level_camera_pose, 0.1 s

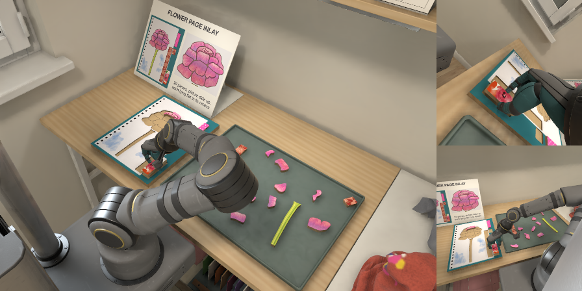R -182 805 723, -1 100 2, -77 -2 63, 15, tips 13 20 104, 13 57 106, 6 37 59. Base. Camera 845, 1 71 71, 100 -1 0
R454701431499600502423498563015t500500500i500500500m500500500 B500500500

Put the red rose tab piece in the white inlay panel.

R454703431500600503423498564000t500504499i499498500
